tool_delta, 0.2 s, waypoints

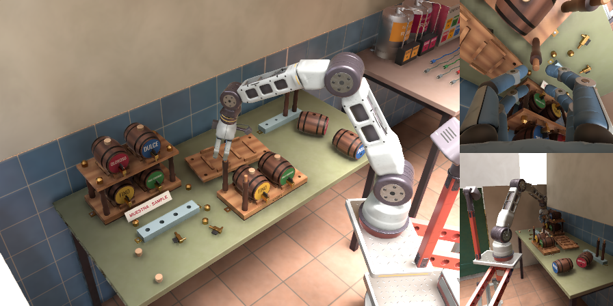R -27 1095 1363, -18 98 2, -10 0 -100, 26, tips 19 -20 147, 18 22 147, -18 21 147, -18 -22 147. Base. Camera 1329, 0 63 78, 100 0 0

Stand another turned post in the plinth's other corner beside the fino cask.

R499500494500500500491t500505500i500495500m500495500r500505500
